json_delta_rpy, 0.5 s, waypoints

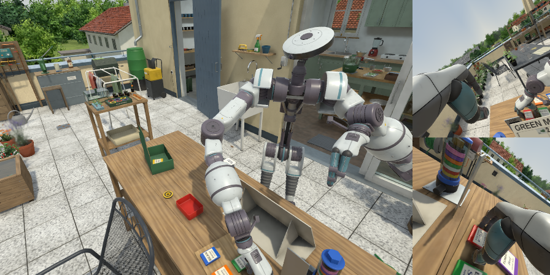R 849 -76 30, 1 0 -100, 66 75 1, 68, tips 21 14 153, 30 103 155, 6 102 155. L 707 105 467, 38 -14 -92, -85 33 -40, 23, tips 21 -28 153, 23 -88 154, 9 -54 93. Base. Camera 1346 -105 934, -83 -28 -49, -31 95 -2

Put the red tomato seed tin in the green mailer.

{"right": {"position": {"x": -0.6, "y": -0.2, "z": -1.9}, "rotation": {"roll": 0.1, "pitch": -0.1, "yaw": 0.0}, "grip": 0.38, "thumb": {"thumb_x": 0.8, "thumb_y": 13.0, "thumb_z": 0.0}, "index": {"index_x": -0.1, "index_y": -13.4, "index_z": 0.0}, "middle": {"middle_x": 0.0, "middle_y": -8.6, "middle_z": 0.1}}, "left": {"position": {"x": 0.3, "y": -0.1, "z": 0.2}, "thumb": {"thumb_x": 0.1, "thumb_y": 0.2, "thumb_z": 0.0}, "index": {"index_x": -0.1, "index_y": -0.3, "index_z": 0.0}, "middle": {"middle_x": -0.1, "middle_y": 0.0, "middle_z": 0.5}}, "base": {"forward": 0.1, "left": 0.1, "turn_left": 0.0}}
